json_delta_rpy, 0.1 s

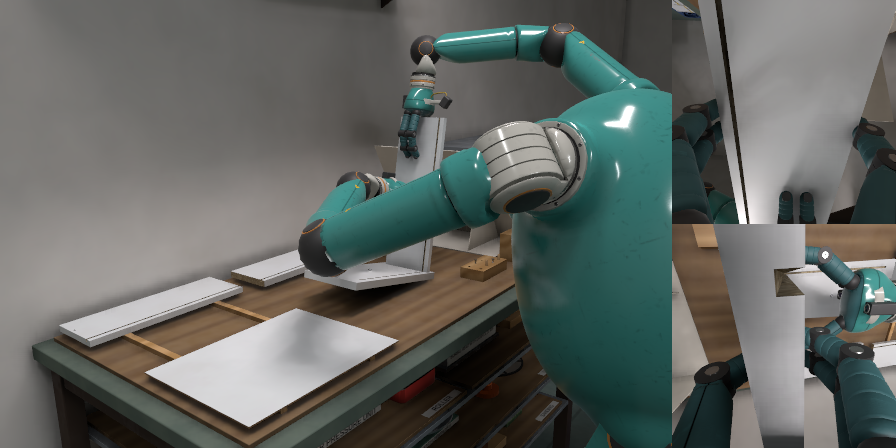R 544 -141 299, -3 19 -98, -11 98 19, 5, tips 0 -10 144, 12 12 146, -12 12 146. L 524 -122 205, 9 -98 -19, 100 9 1, 112, tips 0 69 145, 12 -60 146, -12 -59 146. Base. Camera -387 979 480, 71 -66 -24, -68 -73 -3

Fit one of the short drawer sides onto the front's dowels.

{"right": {"grip": 0.00}, "left": {"grip": 0.90, "thumb": {"thumb_x": 0.0, "thumb_y": 1.1, "thumb_z": -0.2}, "index": {"index_x": 0.0, "index_y": -1.8, "index_z": -0.5}, "middle": {"middle_x": 0.0, "middle_y": -1.8, "middle_z": -0.5}}}
